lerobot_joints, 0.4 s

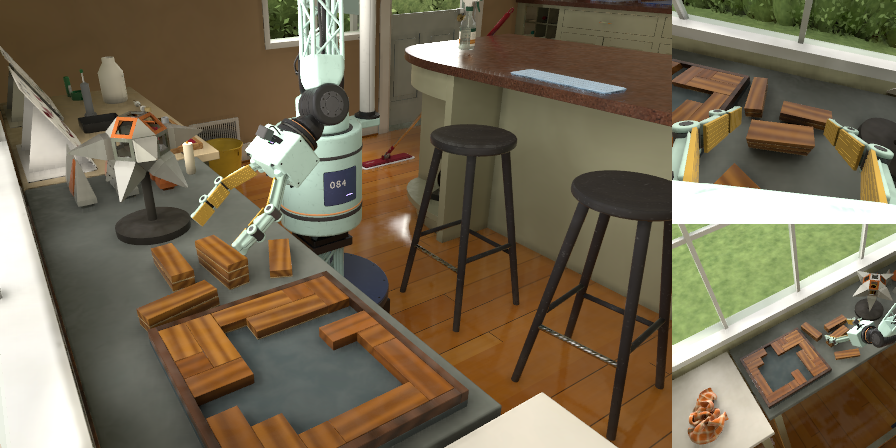R joints 30 38 124 66 -44 160, 607 -578 92, 11 -79 -60, -99 -13 0, 154. Torso joints 17. Base. Camera 1561 -887 581, -77 47 -44, 53 85 -2
{"j1.pos": 29.8, "j2.pos": 38.1, "j3.pos": 124.0, "j4.pos": 66.1, "j5.pos": -43.8, "j6.pos": 159.8, "grip.pos": 88, "t1.pos": 17.2, "forward.pos": 0.0, "left.pos": 0.0, "turn_left.pos": 0.0}

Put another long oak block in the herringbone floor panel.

{"j1.pos": 29.8, "j2.pos": 38.8, "j3.pos": 124.0, "j4.pos": 65.8, "j5.pos": -44.0, "j6.pos": 160.1, "grip.pos": 88, "t1.pos": 17.2, "forward.pos": -0.2, "left.pos": -0.1, "turn_left.pos": 0.0}
